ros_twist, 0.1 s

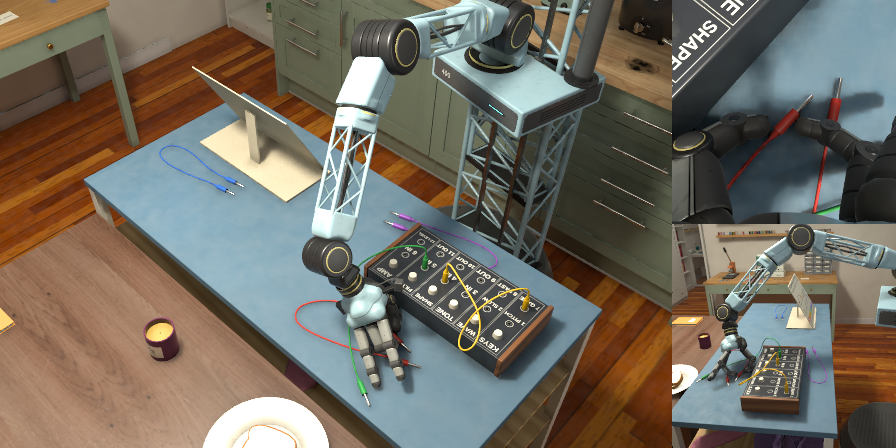R 701 456 9, -39 43 -82, 66 75 7, 26, tips 0 -27 158, 30 125 156, 0 22 160, -30 126 156. Base. Camera 1332 1197 1325, -38 -60 -70, -84 54 0

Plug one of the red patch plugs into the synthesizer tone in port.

twist: {linear: {x: 0.000, y: 0.000, z: 0.000}, angular: {x: 0.00, y: 0.00, z: 0.00}}
gripper: {position: 0.019}
thumb: {thumb_x: 0.000, thumb_y: 0.000, thumb_z: 0.000}
index: {index_x: 0.000, index_y: 0.000, index_z: 0.000}
middle: {middle_x: 0.000, middle_y: -0.015, middle_z: 0.000}
ring: {ring_x: 0.000, ring_y: 0.000, ring_z: 0.000}
cmd_vel: {linear: {x: 0.000, y: 0.000}, angular: {z: 0.00}}
